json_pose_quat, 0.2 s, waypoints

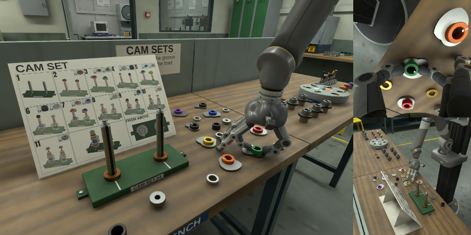R 404 -25 10, 1 1 -100, 88 47 1, 29, tips 0 -29 157, 30 110 169, 0 23 159, -30 108 170. Camera 206 516 362, 65 -63 -43, -68 -73 3
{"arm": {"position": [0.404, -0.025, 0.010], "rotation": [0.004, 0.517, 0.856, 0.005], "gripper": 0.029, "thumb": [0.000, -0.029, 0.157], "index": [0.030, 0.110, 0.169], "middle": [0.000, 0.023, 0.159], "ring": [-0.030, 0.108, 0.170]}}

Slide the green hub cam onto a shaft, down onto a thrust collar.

{"arm": {"position": [0.403, -0.024, 0.008], "rotation": [0.003, 0.517, 0.856, 0.006], "gripper": 0.015, "thumb": [0.000, -0.016, 0.152], "index": [0.030, 0.104, 0.172], "middle": [0.000, 0.002, 0.149], "ring": [-0.030, 0.101, 0.174]}}
